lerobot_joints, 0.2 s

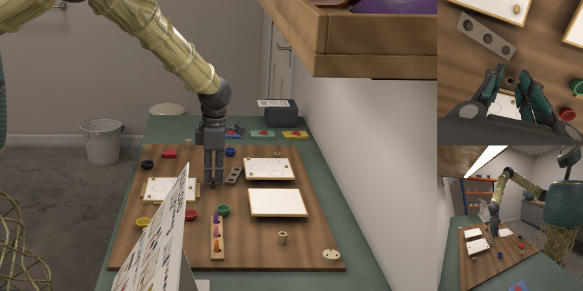R joints 121 21 32 96 -56 -47 47, 787 -140 50, 0 0 -100, -2 -100 0, 32. Torso joints 655. Base. Camera 743 -1416 660, 4 92 -38, 100 -4 2
{"j1.pos": 120.9, "j2.pos": 20.6, "j3.pos": 32.4, "j4.pos": 95.9, "j5.pos": -56.0, "j6.pos": -47.5, "j7.pos": 47.5, "grip.pos": 29, "t1.pos": 655.3, "forward.pos": 0.0, "left.pos": 0.0, "turn_left.pos": 0.0}

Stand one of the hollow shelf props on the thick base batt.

{"j1.pos": 120.1, "j2.pos": 20.6, "j3.pos": 32.5, "j4.pos": 95.8, "j5.pos": -56.8, "j6.pos": -47.0, "j7.pos": 48.0, "grip.pos": 29, "t1.pos": 655.8, "forward.pos": 0.2, "left.pos": 0.0, "turn_left.pos": 0.0}
